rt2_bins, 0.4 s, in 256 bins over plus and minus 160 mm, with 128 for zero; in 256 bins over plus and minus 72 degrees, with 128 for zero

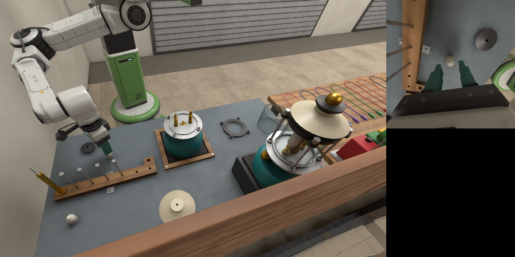R 601 -300 72, 0 0 -100, -97 -26 0, 41. Base. Camera 1107 -257 637, -54 39 -75, 55 83 4

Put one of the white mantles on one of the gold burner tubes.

0 129 129 96 128 128 128 156 128 128 128
